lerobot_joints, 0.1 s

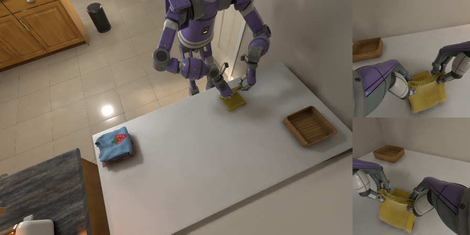R joints 96 45 -98 110 52 -47 86, 476 -44 901, -21 43 -88, 98 5 -21, 0, tips 14 40 123, 21 56 125, 4 56 124, -13 52 122. L joints 53 32 -43 113 38 -77 65, 472 41 902, -17 -44 -88, -98 -4 21, 2, tips 14 -38 124, 20 -55 125, 5 -56 124, -13 -51 122. Torso joints 467. Base. Camera 991 -527 1833, -46 10 -88, 38 92 -9
{"right_j1.pos": 95.8, "right_j2.pos": 44.8, "right_j3.pos": -98.0, "right_j4.pos": 109.9, "right_j5.pos": 52.2, "right_j6.pos": -47.0, "right_j7.pos": 86.5, "right_grip.pos": 1, "right_thumb_x.pos": 14.1, "right_thumb_y.pos": 40.4, "right_thumb_z.pos": 123.1, "right_index_x.pos": 21.3, "right_index_y.pos": 55.6, "right_index_z.pos": 125.0, "right_middle_x.pos": 4.2, "right_middle_y.pos": 56.2, "right_middle_z.pos": 124.2, "right_ring_x.pos": -12.7, "right_ring_y.pos": 52.1, "right_ring_z.pos": 121.6, "left_j1.pos": 52.8, "left_j2.pos": 32.2, "left_j3.pos": -43.4, "left_j4.pos": 112.5, "left_j5.pos": 37.9, "left_j6.pos": -76.8, "left_j7.pos": 64.9, "left_grip.pos": 2, "left_thumb_x.pos": 14.2, "left_thumb_y.pos": -38.2, "left_thumb_z.pos": 123.7, "left_index_x.pos": 19.8, "left_index_y.pos": -54.8, "left_index_z.pos": 124.8, "left_middle_x.pos": 4.5, "left_middle_y.pos": -56.0, "left_middle_z.pos": 123.9, "left_ring_x.pos": -12.6, "left_ring_y.pos": -51.4, "left_ring_z.pos": 121.6, "t1.pos": 467.3, "forward.pos": 0.0, "left.pos": 0.0, "turn_left.pos": 0.0}

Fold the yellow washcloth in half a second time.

{"right_j1.pos": 97.9, "right_j2.pos": 41.6, "right_j3.pos": -100.0, "right_j4.pos": 102.2, "right_j5.pos": 62.3, "right_j6.pos": -45.0, "right_j7.pos": 79.7, "right_grip.pos": 0, "right_thumb_x.pos": 17.0, "right_thumb_y.pos": 59.7, "right_thumb_z.pos": 115.0, "right_index_x.pos": 20.6, "right_index_y.pos": 44.0, "right_index_z.pos": 120.7, "right_middle_x.pos": 4.8, "right_middle_y.pos": 51.7, "right_middle_z.pos": 122.3, "right_ring_x.pos": -12.7, "right_ring_y.pos": 52.8, "right_ring_z.pos": 121.5, "left_j1.pos": 55.8, "left_j2.pos": 29.6, "left_j3.pos": -43.5, "left_j4.pos": 105.0, "left_j5.pos": 41.9, "left_j6.pos": -77.7, "left_j7.pos": 62.2, "left_grip.pos": 0, "left_thumb_x.pos": 17.0, "left_thumb_y.pos": -58.2, "left_thumb_z.pos": 115.0, "left_index_x.pos": 20.0, "left_index_y.pos": -43.2, "left_index_z.pos": 120.1, "left_middle_x.pos": 4.1, "left_middle_y.pos": -52.2, "left_middle_z.pos": 122.1, "left_ring_x.pos": -12.6, "left_ring_y.pos": -51.3, "left_ring_z.pos": 121.7, "t1.pos": 467.0, "forward.pos": 0.1, "left.pos": -0.2, "turn_left.pos": 0.0}
